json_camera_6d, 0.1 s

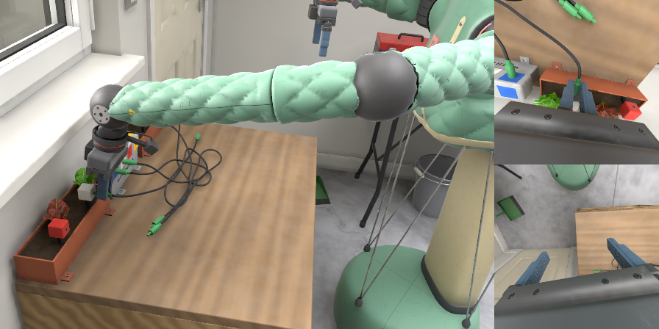R 213 -350 1416, -8 85 51, 4 52 -86, 110. L -310 59 1047, -23 82 52, -14 50 -85, 12. Camera 710, 8 -86 -51
{"right": {"position": [0.213, -0.350, 1.416], "rotation": [0.996, 0.049, 0.072, 0.037, 0.517, -0.855], "gripper": 0.110}, "left": {"position": [-0.310, 0.059, 1.047], "rotation": [0.962, 0.274, 0.001, -0.142, 0.501, -0.854], "gripper": 0.012}}

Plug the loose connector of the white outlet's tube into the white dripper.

{"right": {"position": [0.213, -0.350, 1.416], "rotation": [0.996, 0.048, 0.071, 0.035, 0.517, -0.855], "gripper": 0.110}, "left": {"position": [-0.322, 0.057, 1.046], "rotation": [0.959, 0.284, 0.007, -0.141, 0.499, -0.855], "gripper": 0.000}}
